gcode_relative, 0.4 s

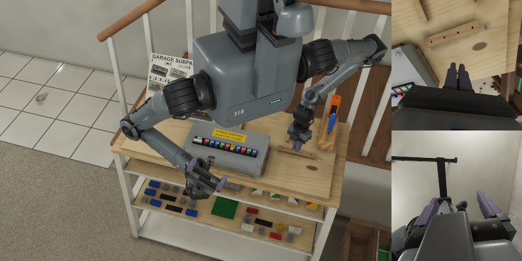R 240 -246 580, 38 0 92, 73 62 -31, 94. L -58 310 129, 1 0 -100, 93 36 0, 8. Base. Camera 1008 -571 1625, -65 24 -72, 38 92 -3

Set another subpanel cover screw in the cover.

T2 G91 G1 X0.0 Y0.0 Z0.0 A0.0 B0.0 C0.0 S5.6
M100 (base) -1.9 1.7 4.1
